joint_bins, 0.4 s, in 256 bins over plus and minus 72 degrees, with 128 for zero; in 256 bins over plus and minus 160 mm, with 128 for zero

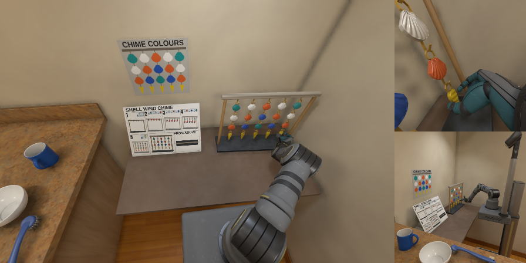R joints 51 78 12 69 -2 -40 65, 568 -431 97, 92 -7 -37, -7 -100 1, 19, tips 14 17 105, 13 61 105, 6 37 59. Torso joints 590. Base. Head -7 49. Camera 17 148 820, 66 -8 -75, -12 -99 0

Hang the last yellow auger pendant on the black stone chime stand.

132 119 128 142 125 123 130 63 127 129 128 128 127 128 128 128 130 128 128 128 128 128 128
